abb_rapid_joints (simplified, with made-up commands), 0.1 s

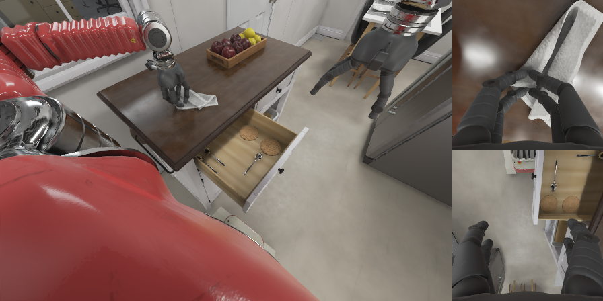R joints 106 11 -87 76 100 -98 -24, 544 1 1061, 0 0 -100, 0 100 0, 126, tips 18 -74 147, 18 74 147, -18 74 147, -18 -74 147. L joints 101 95 -100 121 -96 86 38, 362 489 922, 6 5 -100, 98 18 7, 2, tips 18 9 146, 18 -9 147, -18 -9 146, -18 10 146. Torso joints 411. Camera 92 43 1320, 42 33 -84, 62 -79 0
T_ROB_R: MoveAbsJ [105.5,11.3,-87.1,76.3,99.8,-97.7,-24.1], v10, fine, tool0;
T_ROB_R: g_MoveTo 126.1;
T_ROB_R: Set_thumb [18.4,-73.8,146.7];
T_ROB_R: Set_index [18.4,73.6,146.7];
T_ROB_R: Set_middle [-18.4,73.6,146.7];
T_ROB_R: Set_ring [-18.4,-73.6,146.7];
T_ROB_L: MoveAbsJ [101.1,94.5,-100.1,121.3,-96.1,85.6,37.8], v10, fine, tool0;
T_ROB_L: g_MoveTo 1.7;
T_ROB_L: Set_thumb [18.0,8.9,146.4];
T_ROB_L: Set_index [18.4,-8.8,146.6];
T_ROB_L: Set_middle [-18.4,-9.0,146.3];
T_ROB_L: Set_ring [-18.4,9.8,146.5];
Set_torso [410.7];

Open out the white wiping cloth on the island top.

T_ROB_L: MoveAbsJ [101.0,94.3,-100.1,121.0,-96.1,85.4,37.7], v20, fine, tool0;
T_ROB_L: g_MoveTo 5.6;
T_ROB_L: Set_thumb [18.0,11.0,146.4];
T_ROB_L: Set_index [18.4,-12.6,147.0];
T_ROB_L: Set_middle [-18.4,-11.3,146.4];
T_ROB_L: Set_ring [-18.4,11.4,146.5];
